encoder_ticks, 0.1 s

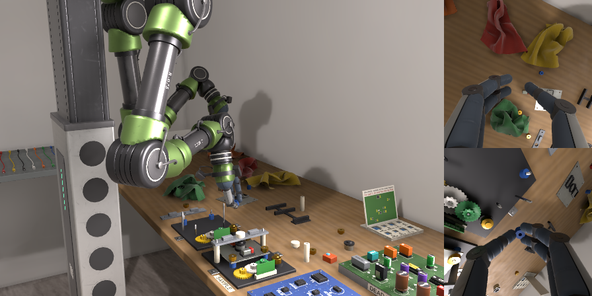R joints -34 -34 133 -14 -109 -17, 275 -125 891, 42 24 -87, 52 72 45, 6, tips 0 -11 145, 12 12 146, -12 11 147. L joints 22 -2 126 45 -106 99, 467 289 1005, 27 5 -96, 29 -96 3, 20, tips 0 20 146, 12 -18 147, -12 -18 147. Torso joints 690. Base. Camera -327 -1188 1330, 46 86 -22, 88 -47 -2
1662,1661,3566,1893,812,1855,6,0,-11,145,12,12,146,-12,11,147,2301,2026,3484,2565,837,3178,20,0,20,146,12,-18,147,-12,-18,147,690,0,0,2048

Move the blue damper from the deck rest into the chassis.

1690,1607,3593,2080,828,2104,0,0,-7,144,12,9,145,-12,7,146,2301,2026,3484,2565,837,3178,20,0,19,146,12,-18,147,-12,-18,147,690,0,0,2048
